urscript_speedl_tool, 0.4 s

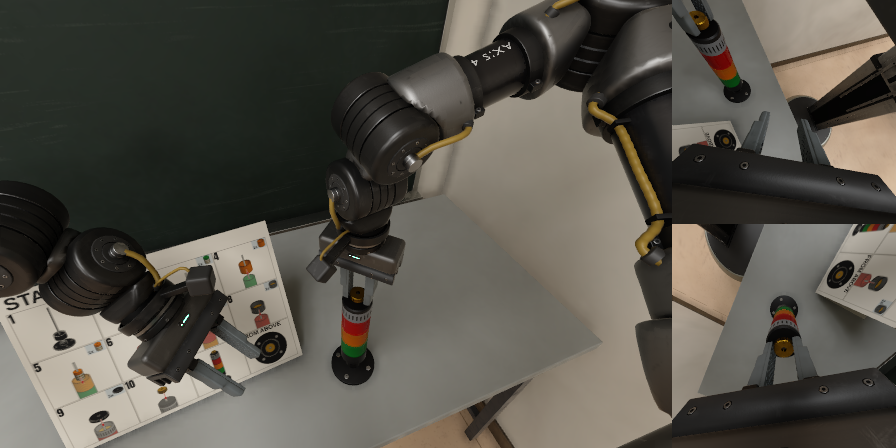R 36 415 310, 0 100 0, -90 0 43, 25. L -124 418 190, 63 77 -15, -22 0 -97, 40. Base. Head -17 41. Camera 659, 0 66 75, 100 0 0

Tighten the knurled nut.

speedl(in_tool([0.000, -0.001, 0.000, 0.00, 0.00, 2.04]), a=5) # right
rq_move(254) # right
speedl(in_tool([0.000, 0.000, 0.000, 0.00, 0.00, 0.00]), a=5) # left
rq_move(163) # left
set_base([0.000, 0.000, 0.000])
set_head([0.00, 0.00])
